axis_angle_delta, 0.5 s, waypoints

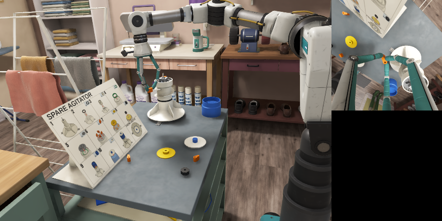R 674 -189 206, -8 4 -100, 11 -99 -5, 14, tips 0 -19 200, 0 0 199, -18 10 199. Base. Camera 214 843 586, 32 -86 -41, -95 -32 -7

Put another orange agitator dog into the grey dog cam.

position: 1.5 -13.6 6.8; rotation: 0.00 0.05 1.00 8.4; gripper: 0.0; thumb: 0.0 0.5 -0.1; index: -0.3 -0.1 -0.1; middle: 0.6 -0.5 -0.2
base: 0.0 0.0 0.0
